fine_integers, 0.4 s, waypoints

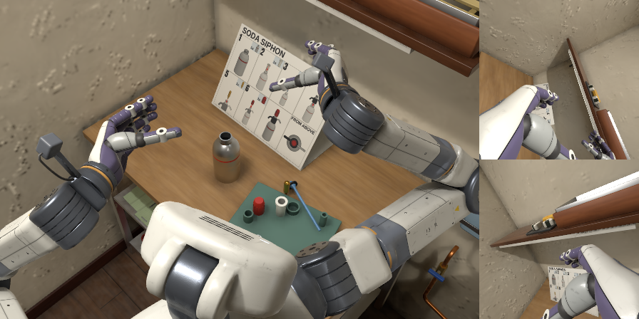R 396 -373 633, 86 26 -45, 36 -92 16, 96, tips 15 -12 123, 21 106 124, 4 106 125, -13 107 122, -28 104 102. L 381 -97 655, 1 -100 7, -96 0 26, 96, tips 15 12 123, 21 -106 124, 4 -106 125, -13 -107 122, -28 -104 102. Base. Camera -183 78 1240, 55 -32 -77, -50 -86 -1
39614,-37270,63279,-25481,-6123,-16179,9600,1494,-1202,12307,2112,10564,12424,394,10632,12533,-1255,10667,12163,-2814,10436,10223,38076,-9676,65477,12748,-9586,10487,9600,1507,1198,12309,2110,-10569,12422,400,-10624,12529,-1252,-10689,12155,-2811,-10440,10220,0,0,0

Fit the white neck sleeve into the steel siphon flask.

39641,-37273,63275,-25494,-6120,-16169,9600,1492,-1200,12307,2113,10562,12425,393,10631,12533,-1256,10666,12164,-2814,10434,10224,38090,-9666,65478,12750,-9583,10486,9600,1507,1198,12309,2110,-10569,12422,399,-10624,12529,-1252,-10689,12155,-2811,-10440,10220,5209,1426,-2197
